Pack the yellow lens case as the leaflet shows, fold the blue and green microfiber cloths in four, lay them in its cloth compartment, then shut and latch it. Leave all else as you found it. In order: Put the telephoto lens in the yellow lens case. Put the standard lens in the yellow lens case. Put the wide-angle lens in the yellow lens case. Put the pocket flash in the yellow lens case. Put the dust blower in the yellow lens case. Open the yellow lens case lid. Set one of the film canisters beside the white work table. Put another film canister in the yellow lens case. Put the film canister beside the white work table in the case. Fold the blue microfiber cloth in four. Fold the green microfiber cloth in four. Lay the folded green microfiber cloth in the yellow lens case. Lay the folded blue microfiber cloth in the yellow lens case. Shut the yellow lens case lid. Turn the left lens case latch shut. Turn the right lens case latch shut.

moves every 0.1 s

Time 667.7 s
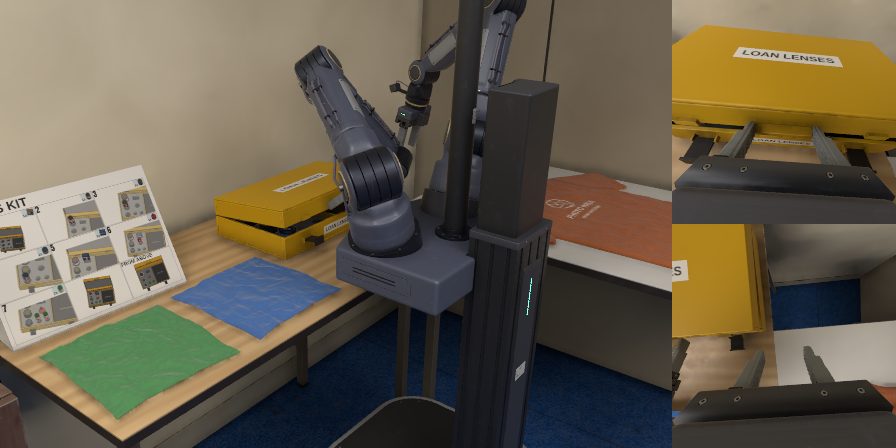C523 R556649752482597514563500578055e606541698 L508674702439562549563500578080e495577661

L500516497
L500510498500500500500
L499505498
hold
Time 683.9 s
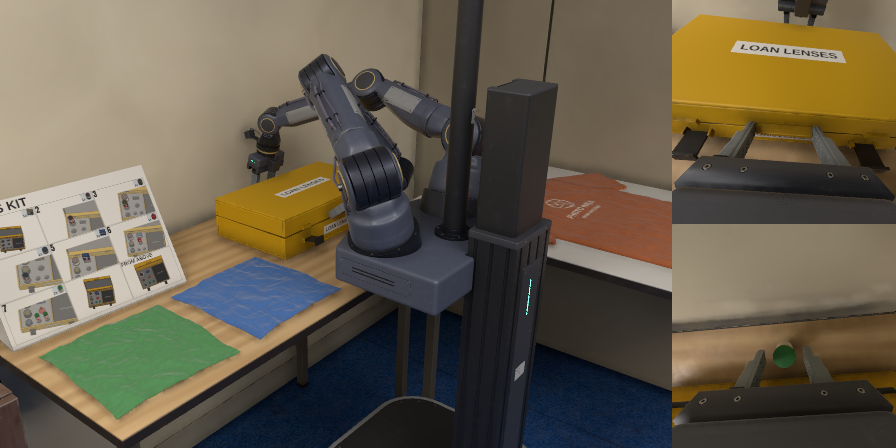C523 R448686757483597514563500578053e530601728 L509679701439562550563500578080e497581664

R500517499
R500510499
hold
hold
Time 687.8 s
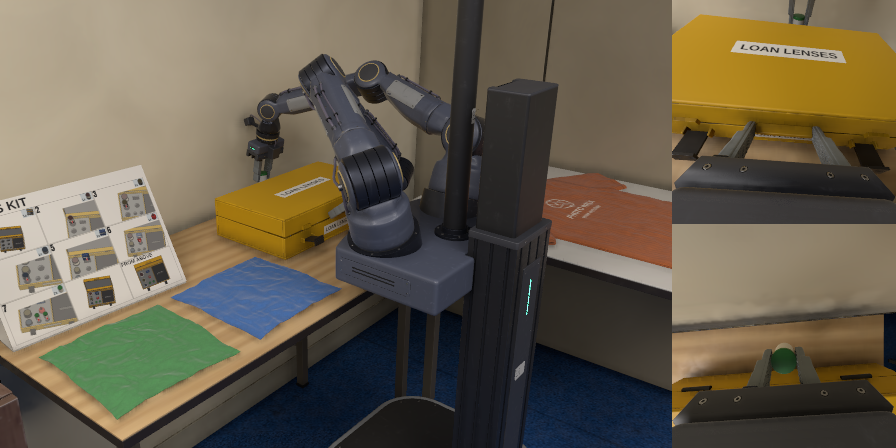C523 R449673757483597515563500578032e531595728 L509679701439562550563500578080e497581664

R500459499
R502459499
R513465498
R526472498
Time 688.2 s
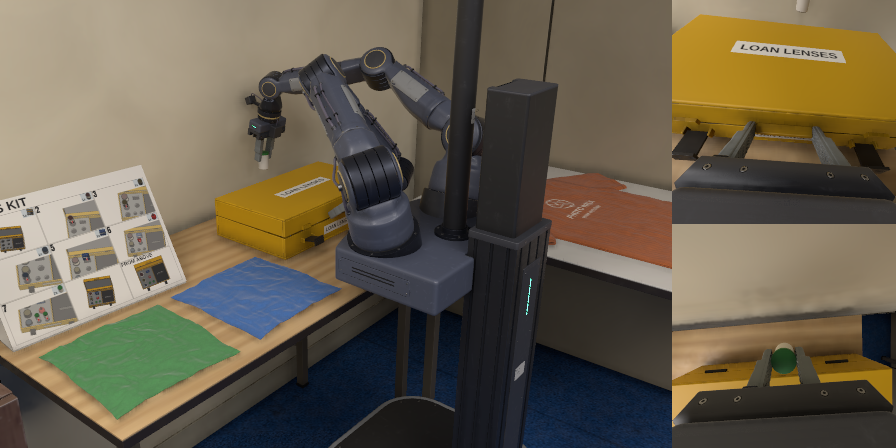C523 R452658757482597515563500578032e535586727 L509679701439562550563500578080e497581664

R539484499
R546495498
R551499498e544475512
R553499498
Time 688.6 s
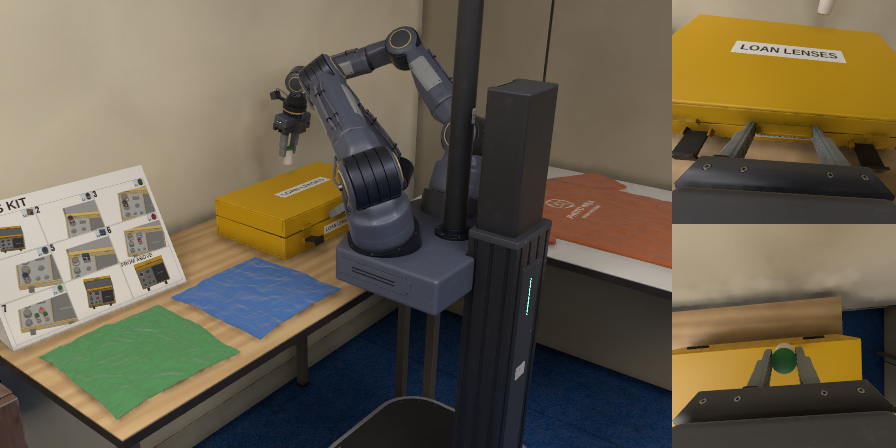C523 R471655756482597515563500578032e552573731 L509679701439562549563500578080e497581664

R552499498
R550500497
R550500496
R551499494
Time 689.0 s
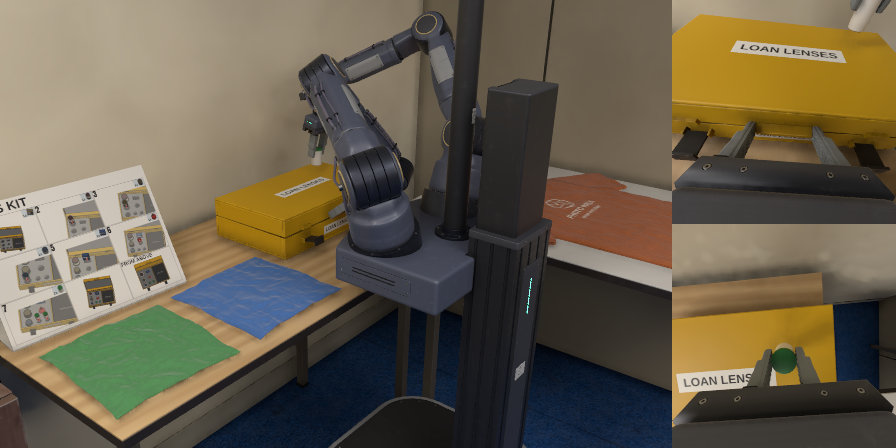C523 R493655755482597515563500578032e569564731 L509679701439562549563500578080e497581664

R551499490
R549500487
R549501484
R547501481e533484484
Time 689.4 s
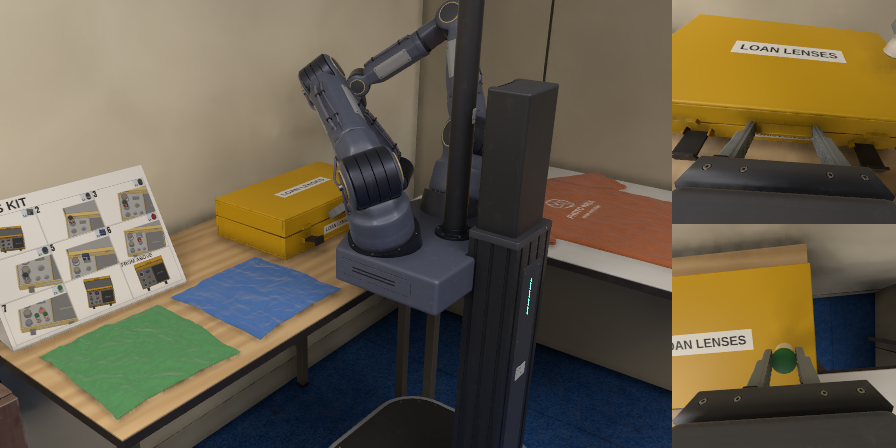C523 R513656750482597515563500578032e584555725 L509679701439562549563500578080e497581664

R547500477
R546500475
R544501474
R544501473
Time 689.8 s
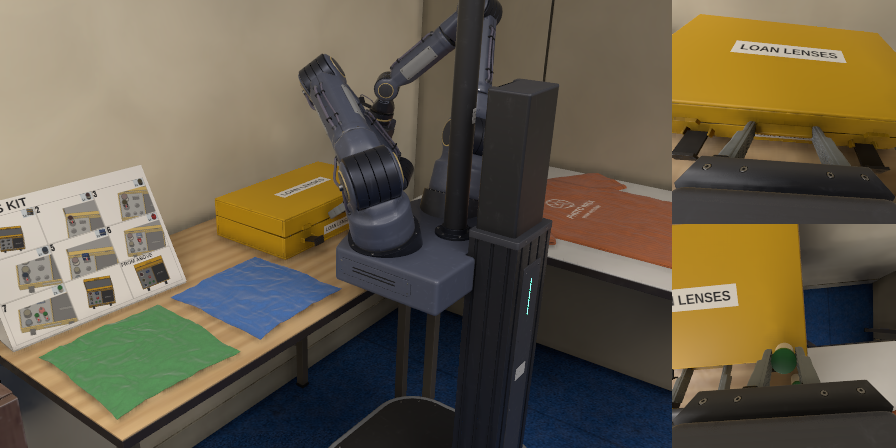C523 R532657740482597515563500578032e596547715 L509679701439562549563500578080e497581664

R544501473
R542501474
R534501479
R524500485
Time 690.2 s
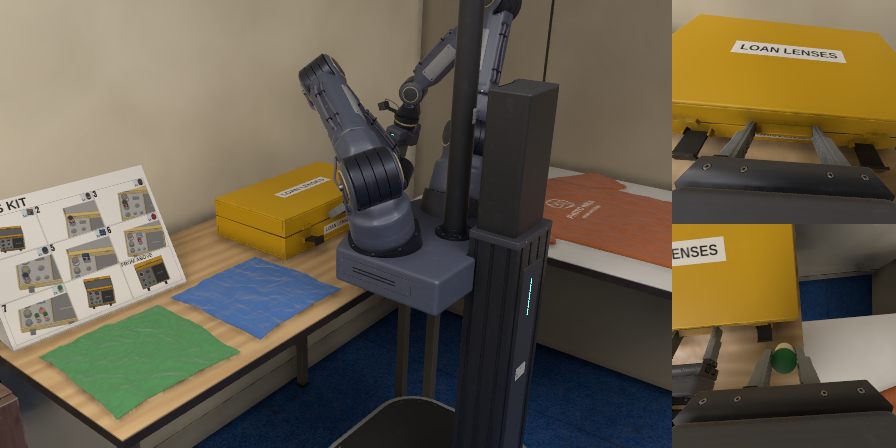C523 R548657730482597515563500578032e604541700 L509679701439562549563500578080e497581663

R512500492
R504499496
hold
hold
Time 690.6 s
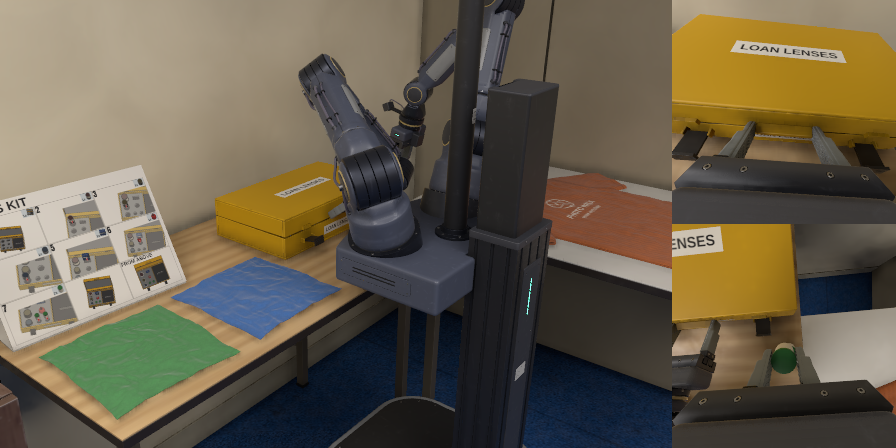C523 R550657729483597514563500578032e605540697 L509679701439562549563500578080e497581664

L499494499
L498488499
L498481500499500499500
R500499499 L497476500
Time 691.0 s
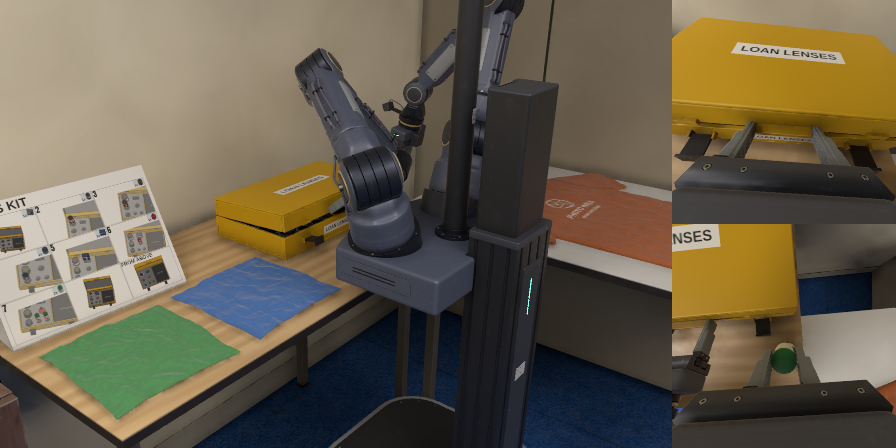C523 R550657729483597514563500578032e605540697 L508674702441565548563500578080e495578661

L495471502500500500500
L494469503500500500500
L492467504499500499500
L491467505499500499500
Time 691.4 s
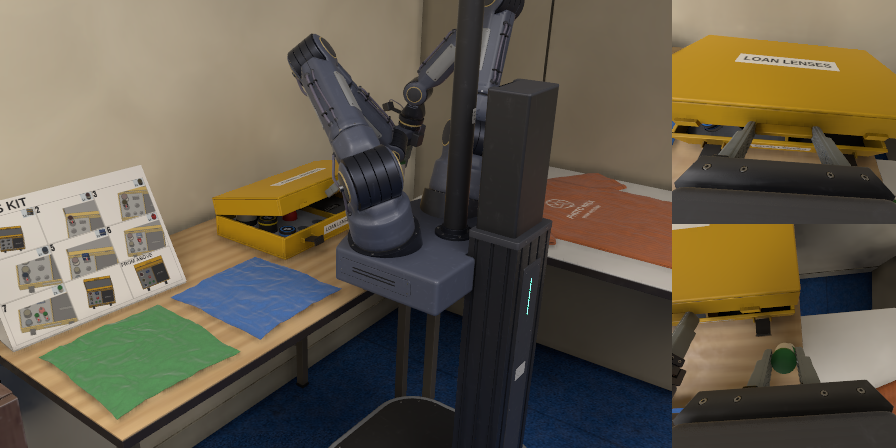C523 R550657729483597514563500578032e605540697 L506663703442567547563500578080e492568653

L490468506499500499500
L489469507
L488469507499500499500
L486470508499500499500e489488479
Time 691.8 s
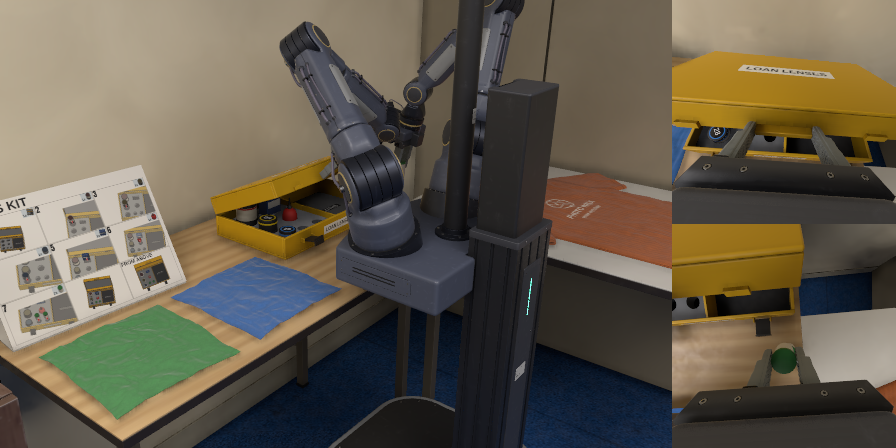C523 R550657729483597514563500578032e605540697 L503651706444569546563500578080e488561644

L485470509499499499500e489490481
L484472510499500499500
L483472511499499499500
L482473512499499499500
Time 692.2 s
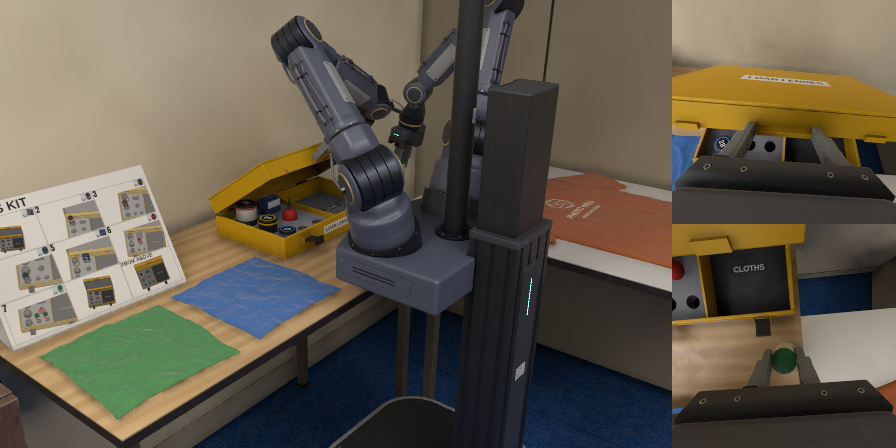C523 R550657729483597515563500578032e605540697 L497640711446572544563500578080e484557636

L481475513499500499500
L480476513499500499500
L479477514499499499500
L478479514499499499500
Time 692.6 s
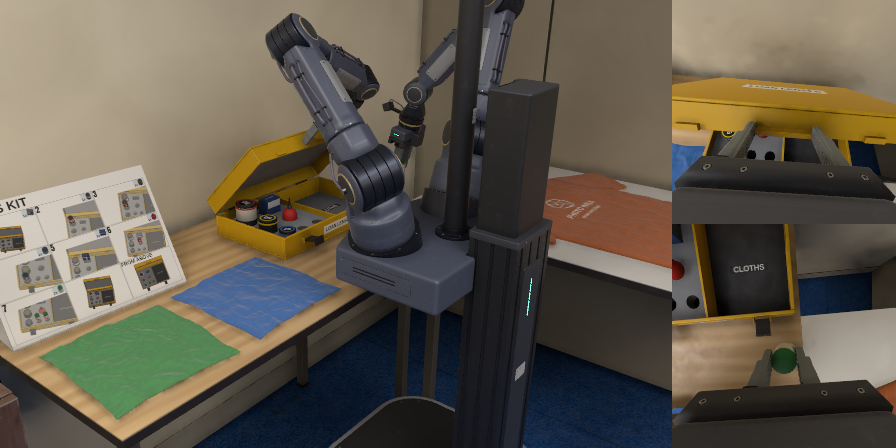C523 R550657729483597514563500578032e605540697 L490631716448574542563500578080e482555632

L477480516499500499500
L477482516499500499500
L476483517499500499500e492507501
L476484517499500499500e491509503
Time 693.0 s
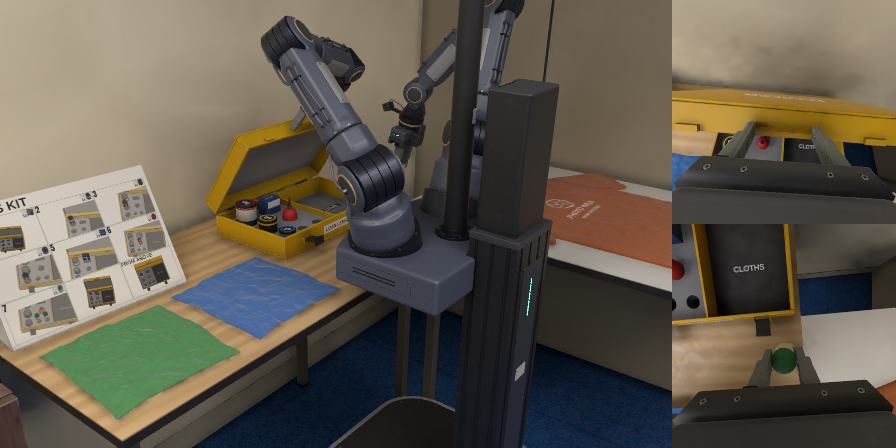C523 R550657729483597515563500578032e605540697 L482623723450577540563500578080e479557631

L475486517499500498500
L475488518499500499500
L474489518499500499500
L474491518499500499500
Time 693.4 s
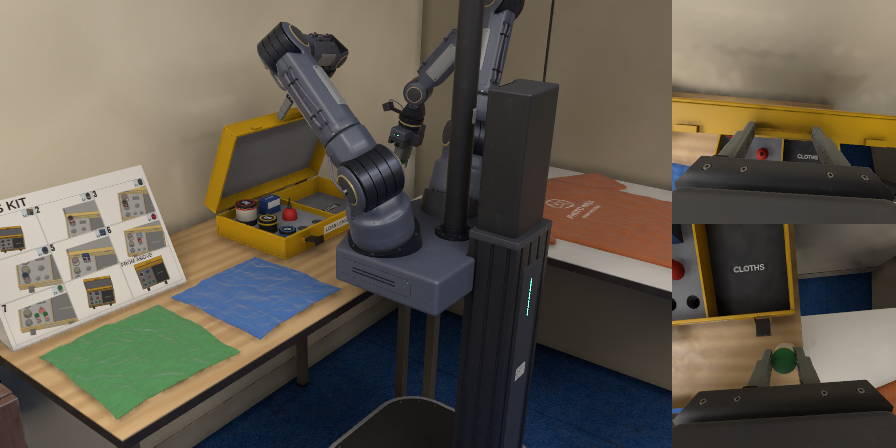C523 R550657729483597515563500578032e605540697 L472618731452579539563500578080e477560633

L474493518499500498500
L474494518499500498500
L474496518499500499500
L474497518499500499500
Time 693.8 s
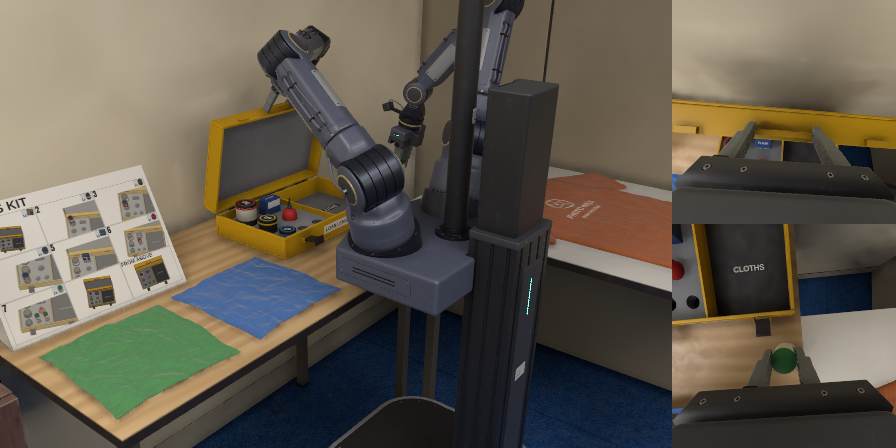C523 R550657729483597515563500578032e605540697 L463615738455581537563500578080e476565639

L474499518499500498500
L473500519499500498500
L474502519499500499500e502523522
L475503518499500499500e504525524
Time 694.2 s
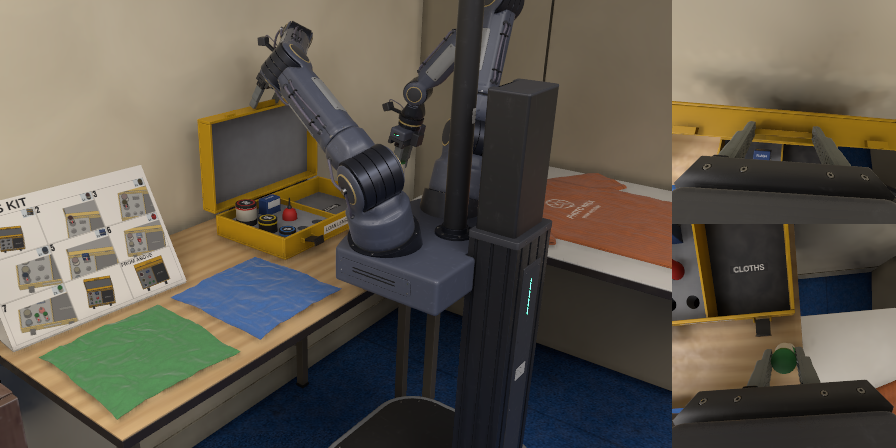C523 R550657729483597515563500578032e605540697 L452615747457583535563500578080e477572647

L478504516499500499500
L481505514499500499500
L486504510499500499500
L490504506
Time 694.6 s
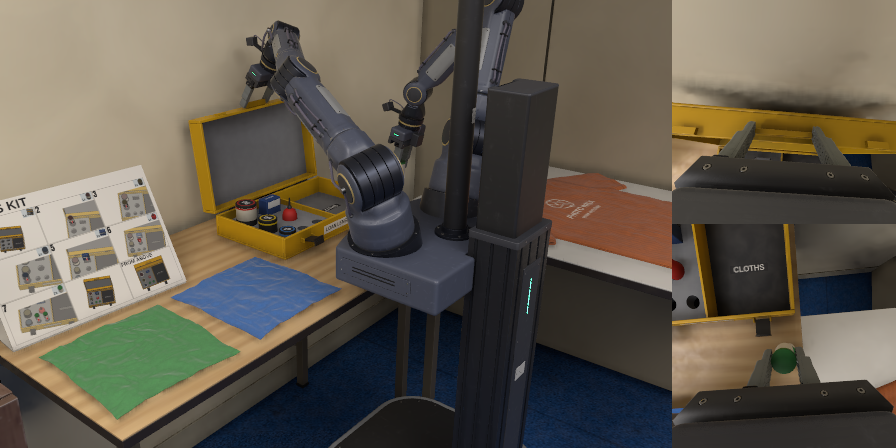C523 R550657729483597515563500578032e605540697 L445616752459585533563500578080e482581656

L494503503
hold
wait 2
L500501498500500500519
L500500498
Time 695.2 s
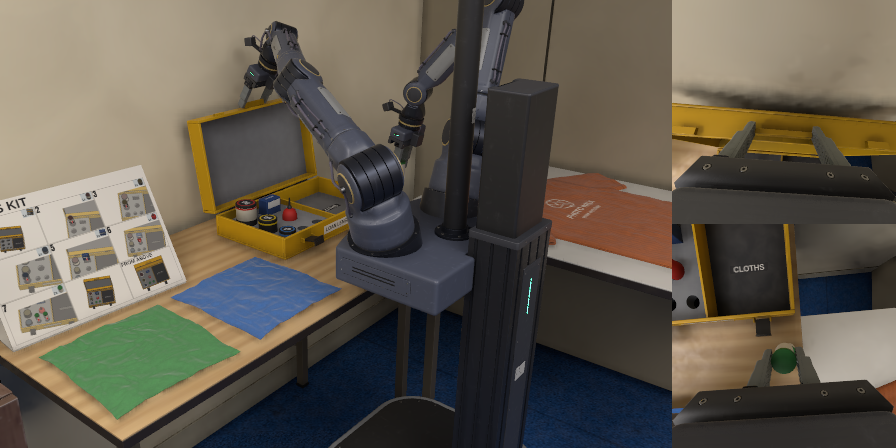C523 R550657729483597514563500578032e605540697 L445616753459585533563500578080e483583658

hold
hold
hold
hold
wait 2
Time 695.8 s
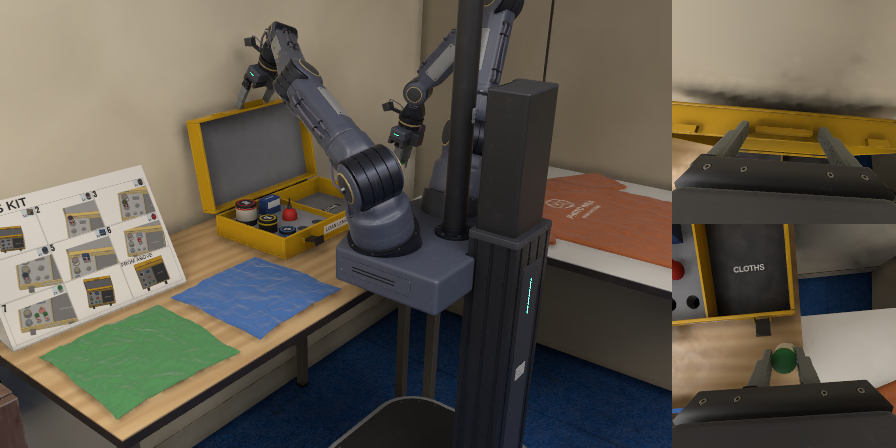C523 R550657729483597514563500578032e605540697 L444616753459585533563500578099e483583658

R493500495 L505493494
R486501491 L511487490
R478503487 L516481483
R473503485 L519480477500500500496
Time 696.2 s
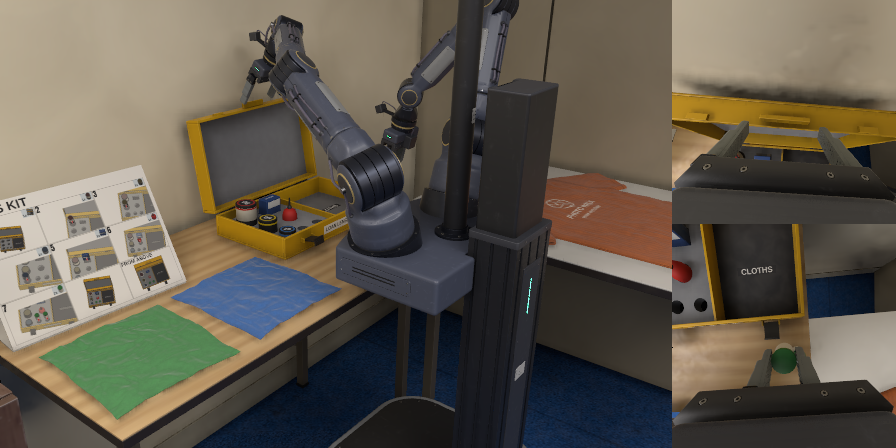C523 R543658726483597514563500578032e603541701 L449611748459585533563500578099e481577653

R470504484 L519487467499503499500
R470504484 L516498458497505497494
R470504483 L511508452496506496500e474483456
R470503483 L508513451495507495494
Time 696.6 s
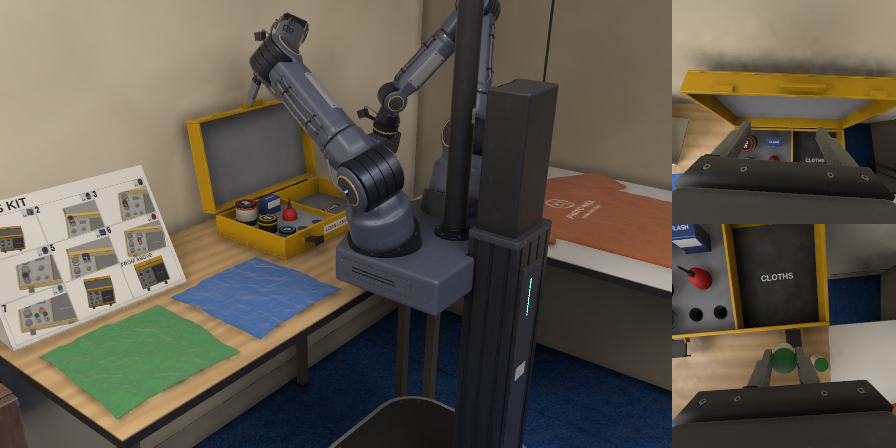C523 R531660719483597515563499578032e595544710 L455611731464587533568501573087e473566636

R470504484e474511520 L508516450495507495500
R471504484 L508515452495507495494
R471504484 L508516451495507496500
R471504484 L507516451495507496495
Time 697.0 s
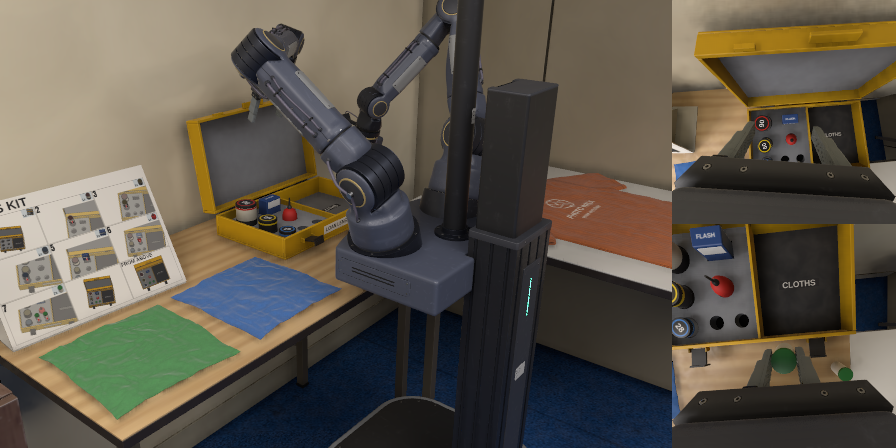C523 R518662713483597515563499578032e583549718 L458618711472591530575502566076e466561618

R471504484 L508515451495506495500
R470504484 L508516451495507495495e494495460
R471504484 L509516453496507496500e496497462
R471504484 L509517453495507496495
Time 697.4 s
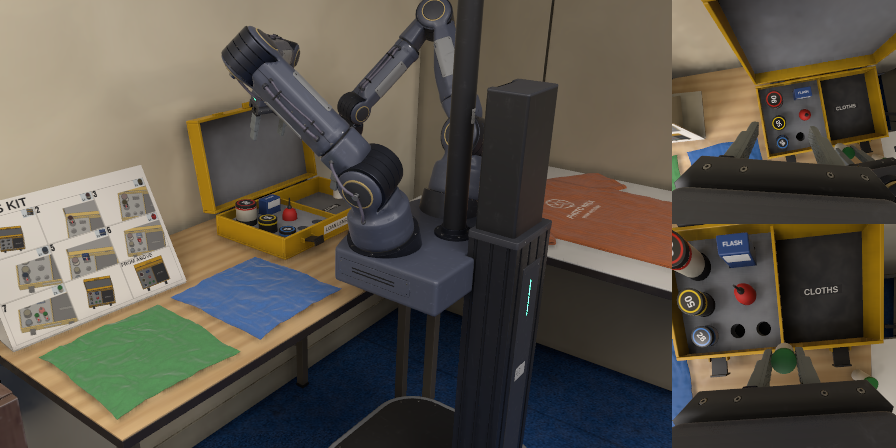C523 R505664707483597515563499578032e570553720 L461625691480594526581501558066e464558601

R471504484 L511518453495507495500
R473504485 L512519454495507495496
R474506485 L513521455494508497500
R475507485 L515522455494510497496e506497472
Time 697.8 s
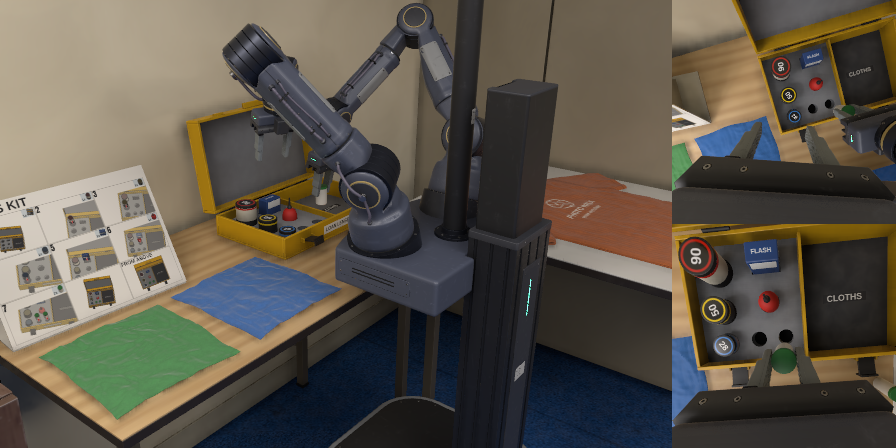C523 R493667701483597515563499578032e557558720 L466634672488597521588501548058e466555586

R479508486e475514500 L515523456494511497500e505499474
R482509488e479513500 L515523457493511498496e506499477
R485510489 L517524459493511498500e507498481
R487512489 L519525459493511498496e507498483
